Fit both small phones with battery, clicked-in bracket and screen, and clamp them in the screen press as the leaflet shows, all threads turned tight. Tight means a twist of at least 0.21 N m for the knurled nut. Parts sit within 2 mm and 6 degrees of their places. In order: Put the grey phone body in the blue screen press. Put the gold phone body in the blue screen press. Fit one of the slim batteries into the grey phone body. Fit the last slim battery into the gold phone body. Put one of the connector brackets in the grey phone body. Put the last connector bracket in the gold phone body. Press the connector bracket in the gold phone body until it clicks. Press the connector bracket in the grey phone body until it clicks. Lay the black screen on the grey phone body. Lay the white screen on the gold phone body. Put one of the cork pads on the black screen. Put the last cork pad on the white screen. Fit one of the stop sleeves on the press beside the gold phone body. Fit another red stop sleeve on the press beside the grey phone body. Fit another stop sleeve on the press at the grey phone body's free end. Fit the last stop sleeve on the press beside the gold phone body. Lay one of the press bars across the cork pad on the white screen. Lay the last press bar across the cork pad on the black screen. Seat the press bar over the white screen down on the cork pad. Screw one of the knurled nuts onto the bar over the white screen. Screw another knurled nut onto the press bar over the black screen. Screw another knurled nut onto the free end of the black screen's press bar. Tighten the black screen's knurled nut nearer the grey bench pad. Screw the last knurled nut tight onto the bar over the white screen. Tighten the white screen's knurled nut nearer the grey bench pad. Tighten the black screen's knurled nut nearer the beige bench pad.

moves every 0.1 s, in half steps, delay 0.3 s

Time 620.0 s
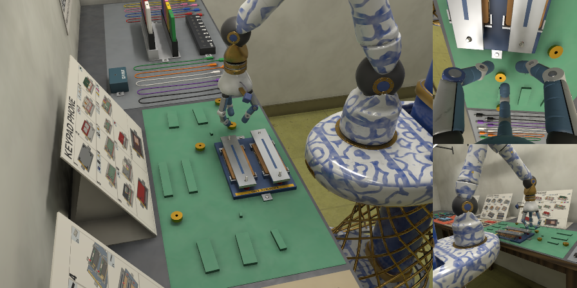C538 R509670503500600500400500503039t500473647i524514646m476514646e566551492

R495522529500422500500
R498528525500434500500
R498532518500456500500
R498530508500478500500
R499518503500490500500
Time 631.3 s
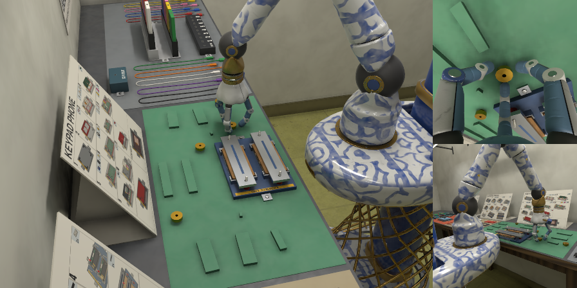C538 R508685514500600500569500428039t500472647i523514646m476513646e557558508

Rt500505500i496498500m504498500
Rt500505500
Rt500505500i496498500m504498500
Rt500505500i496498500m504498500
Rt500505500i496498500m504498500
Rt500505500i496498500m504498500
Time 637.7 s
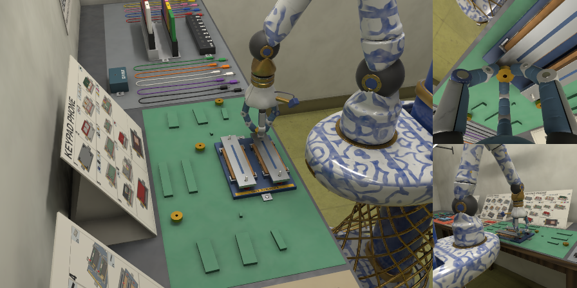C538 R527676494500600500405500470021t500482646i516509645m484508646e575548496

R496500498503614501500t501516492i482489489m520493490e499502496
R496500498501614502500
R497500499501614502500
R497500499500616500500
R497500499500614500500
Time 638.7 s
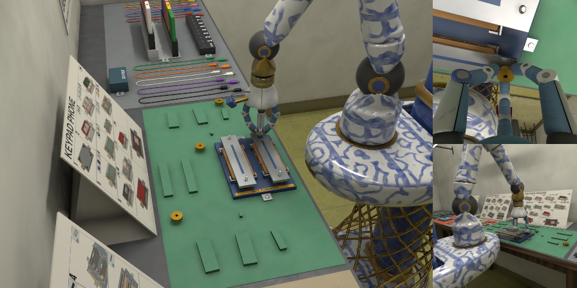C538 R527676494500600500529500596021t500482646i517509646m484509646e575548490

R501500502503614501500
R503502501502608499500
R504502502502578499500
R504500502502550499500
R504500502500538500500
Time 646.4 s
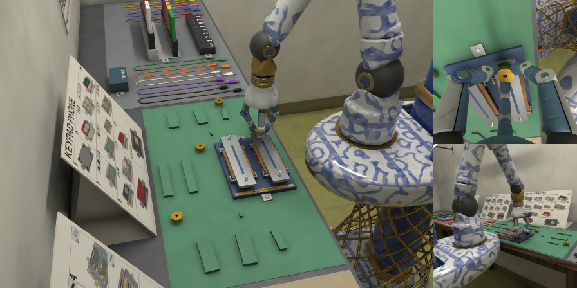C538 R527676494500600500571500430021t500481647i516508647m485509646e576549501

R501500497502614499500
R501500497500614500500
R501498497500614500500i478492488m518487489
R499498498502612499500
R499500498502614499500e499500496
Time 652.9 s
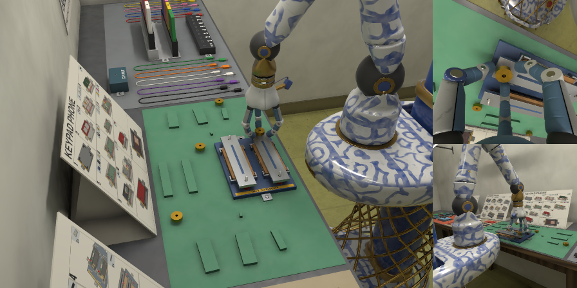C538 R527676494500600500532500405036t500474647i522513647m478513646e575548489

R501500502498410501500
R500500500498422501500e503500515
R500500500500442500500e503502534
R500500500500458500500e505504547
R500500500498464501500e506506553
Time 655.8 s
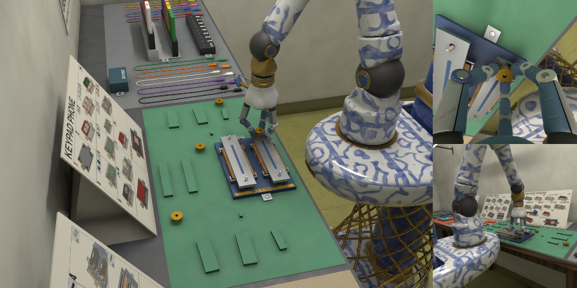C538 R527676494500600499600500505021t500481647i516509647m484510646e576551508

R501500497500612500500t500517492i478489488m518488489
R501500497502612499500
R501500497502614499500i479489488
R499500498502612499500
R499500498500612500500
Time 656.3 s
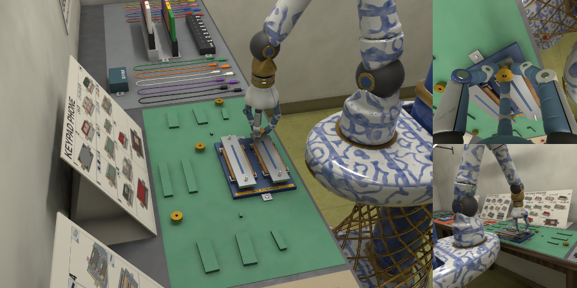C538 R527676494500600500561500421021t500481647i516509646m485509646e576549501

R499500498500614500500
R499500498502614499500
R499500498502612499500
R499500498500612500500
R499500498500612500500
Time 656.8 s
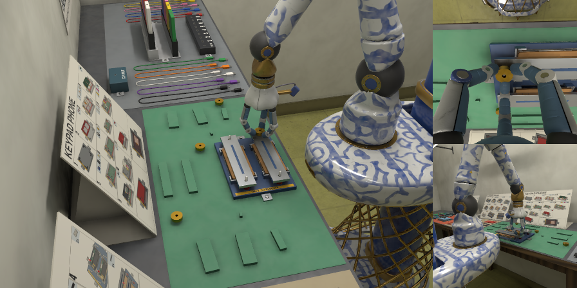C538 R527676494500600500449500414021t500481647i516509646m484509646e575549495

R499500498500612500500
R500500500500612500500e501500497
R500500500502614499500
R500498500502612499500
R500498500501614502500
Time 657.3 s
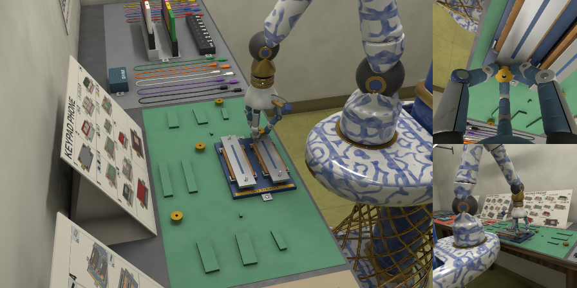C538 R526676494500600500400500505021t500481647i515509646m483509646e575548493

R500500500501614502500
R500500500502614499500i481489489m520488488
R502498499502612499500
R502498499500612500500
R502500499501612502500
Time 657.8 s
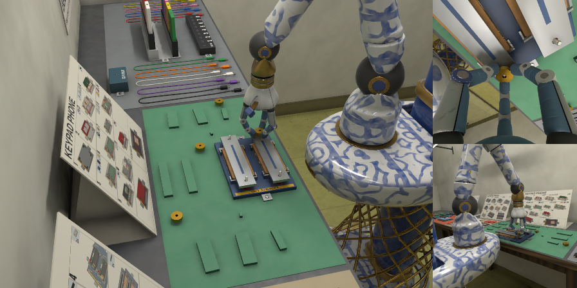C538 R526676494500600500458500591021t500482647i515509646m483509646e574548491

R502500499503612501500
R502498499502612499500
R503498501500612500500i479490488m519487488
R503500501500614500500
R503500498502612499500e502500499
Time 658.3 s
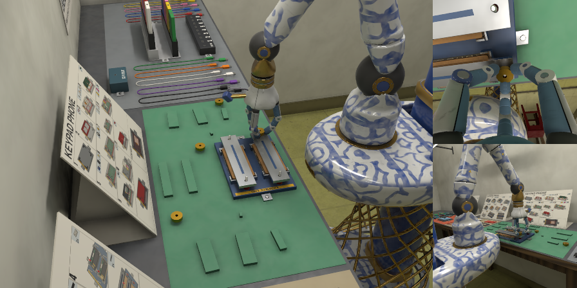C538 R526676494500600500560500580021t500482647i516509647m484510646e574548488

R503498498502594499500e499500491
R504500499502562499500
R503500498502544499500
R502498499500538500500
R503498501500536500500
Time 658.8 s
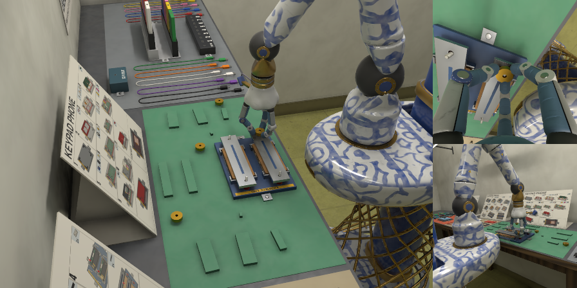C538 R527676494500600500600500495021t500482647i516509647m484509646e574548485

R503498501502536499500
R502498499502526499500
R502498499500510500500
R502498499500502500500
hold
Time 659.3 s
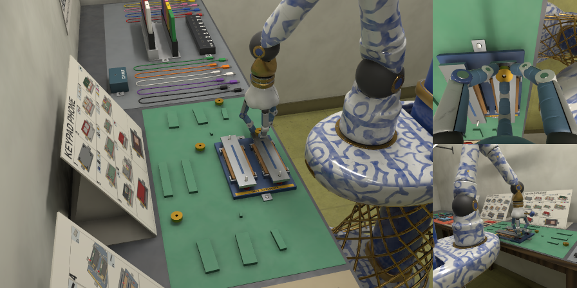C538 R527676494500600500592500461021t500481647i516509647m484509646e572550471

hold
Ri480491489m518488489e501502494
Rt500508497i490495496m509494496
R503498501500496500500t500499500i500499500m500500501e502502492
R501498502500492500500i501500500m499501500e501502490
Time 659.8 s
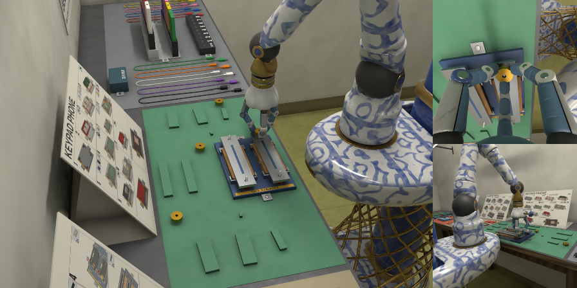C538 R527676494500600500591500458021t500481647i516509647m484509646e572550470

R500498500500482500500t500499499i501501499m499501499e499502491
R500500500500452500500t500499499i502501499m499501499e499500496
R500500500499420498500t500497500i503502500m498502500
R500498500499400498500t500495500i505503500m495503500
R501498502500392500500m496503500
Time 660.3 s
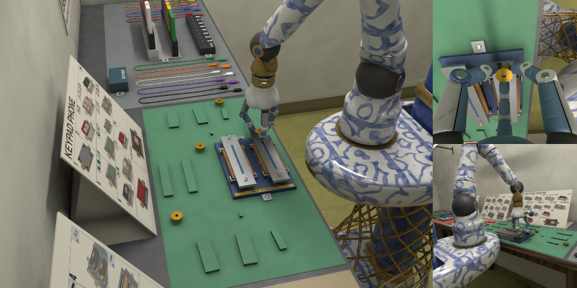C538 R527676494500600500595500469026t500478647i517510647m482510646e572551468

R500500500498392501500t500498500m498502500
R497500499497392499500
R498498501499390498500
R500498500500390500500
R500500500498390501500
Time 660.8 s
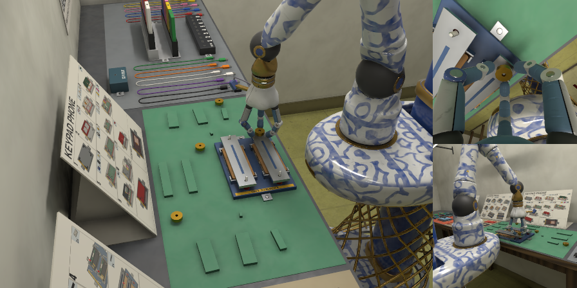C538 R527676494500600500579500561036t500473647i522512647m478513646e573549475

R498500501497392499500
R497500499499392498500
R499500498500390500500
R500500500498392501500
R500500500497390499500
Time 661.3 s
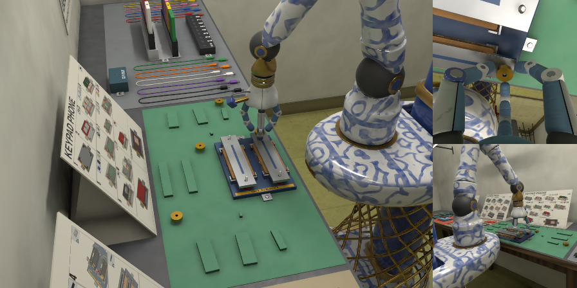C538 R526676494500600500485500599036t500474647i522513647m478513646e573549480

R500500500499390498500
R500500500499390498500
R502500499499392498500
R502500499498390501500
R500500500498390501500
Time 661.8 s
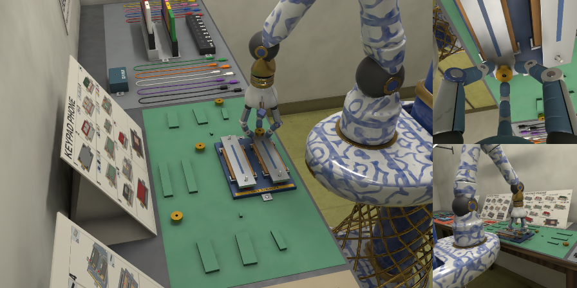C538 R526676494500600500407500536036t500474647i522513647m478513646e574548483

R500500500499390498500
R502500499499390498500
R502500499500392500500
R500500500498390501500
R501500502497398499500
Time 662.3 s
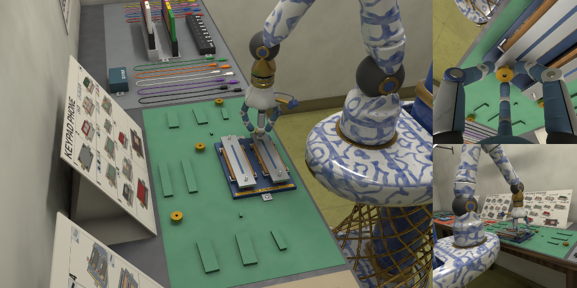C538 R526676494500600500422500437036t500474647i522513647m478513646e574548486

R501500502500438500500
R500500500500480500500
hold
R500500500
Rt500504500i498499500m502499500
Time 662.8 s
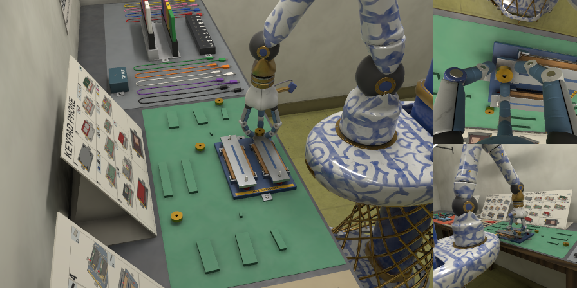C538 R527676494500600500492500400036t500474647i522513647m478513646e574548487

Rt500506500i496498500m504498500
Rt500506500i496498500
Rt500506500i496498500m504497500
Rt500501499i496498500m504497500
Ri496498500m502499500
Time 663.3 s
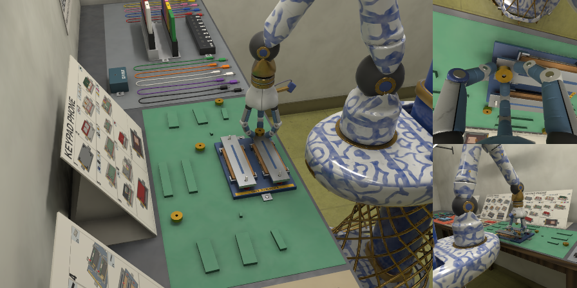C538 R527676494500600499492499400029t500478647i520511647m481512646e574548487

Rt500500499i496498500m499500500
Rt500502499i499499499m502498499
Rt500509497i492495496m510494495
Rt500513495i486492492m517491492
R500500500500508500500m516491492
R500498500500546500500
R500498500503586501500m514491493
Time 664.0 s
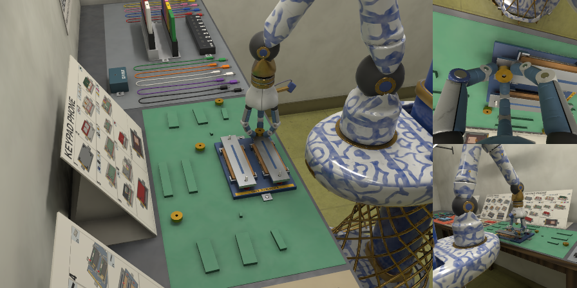C538 R527676494500600499492499400023t500480647i516509646m483510646e574548487

R500498500503604501500t500512495i485492492m515491492
R500498500500608500500t500514493i483491490m517490490
R500498500500608500500t500515493i481490489m519489489
R499498498502608499500t500516492i480489488m520488488
R499498498502608499500
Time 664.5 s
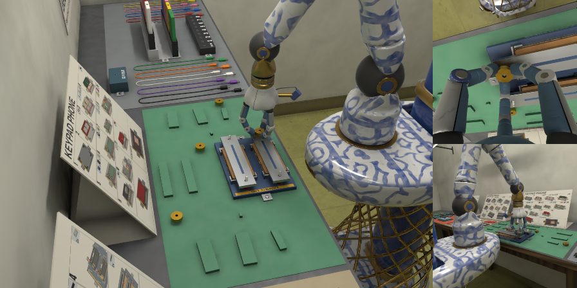C538 R526676494500600500433500426022t500481646i515509646m483510646e574548486

R500498500501606502500
R500498500501608502500
R500498500500608500500
R500498500500608500500
R500496500503606501500
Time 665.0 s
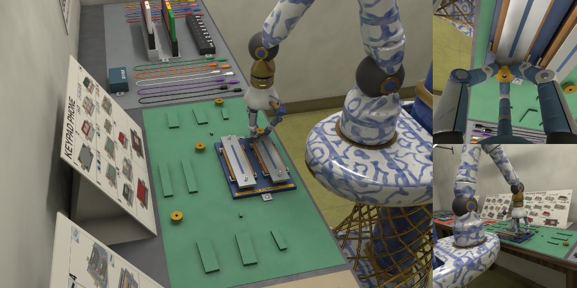C538 R526676494500600500402500520021t500481646i515509646m483509646e573548484

R500496500503608501500
R500498500500608500500e500502481
R500498500500608500500
R500496500503608501500
R501496502503608501500
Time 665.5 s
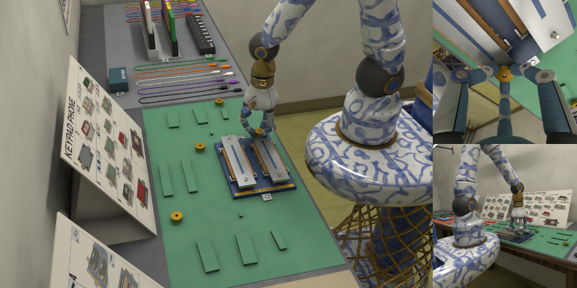C538 R526676494500600500467500595021t500481646i515509646m484509646e573549480

R503496501501608502500
R503496501501608502500
R501496502502606499500
R500496500502606499500
R503496501501608502500
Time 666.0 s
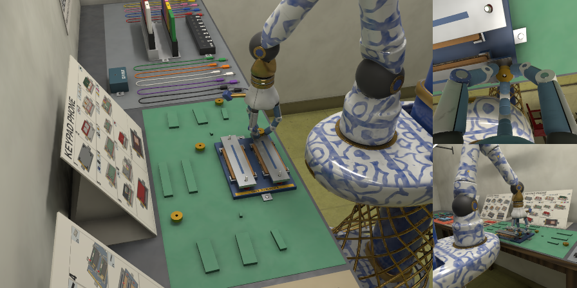C538 R527676494500600500565500576021t500481646i516508646m484509646e573549476

R503496501501608502500
R501496502502600499500e493510457
R501496502502562499500
R501496502500522500500
hold
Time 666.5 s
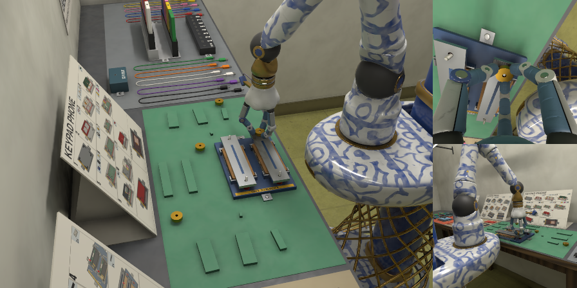C538 R527677494500600500599500484021t500480646i516508646m484509646e571551467

hold
Rt500512494i484493491m515491492
Rt500504499i494498498m505497498
Rt500499500i501500500m499500500
Rt500499500i501501500m499500500
Rt500499499i502501499m499501499
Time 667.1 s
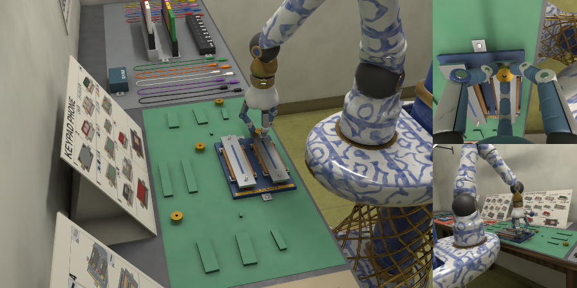C538 R527676494500600500594500466022t500480646i516508646m484510647e571552466

Rt500498499m499501499
Rt500495499i506504500m496503499
Rt500494500i506504501m495503500
Rt500497500
Ri502502500
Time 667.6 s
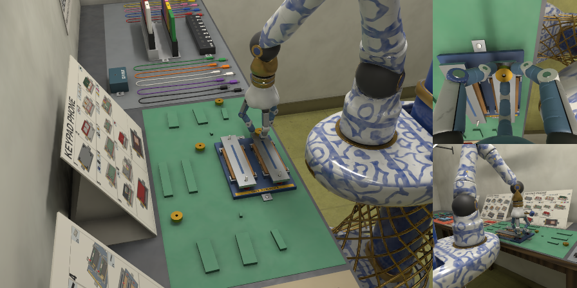C538 R527676494500600500594500466030t500476646i519510646m480512646e571552466

Rm499500500
R500498500i501501500e501502490
R500492500500498500500e505502485
R499476503500494500500e518496491
R495462508500484500500e524494494
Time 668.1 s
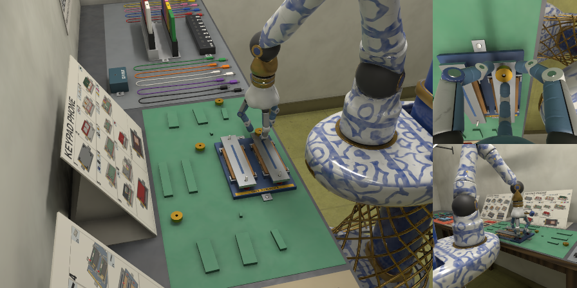C538 R527676494500600500594500466039t500473646i523513646m476514646e571552465

R487468520500458500500e510496508
R480482535500434500500
R476494544499418498500
R474498548499410498500
R474500548500408500500
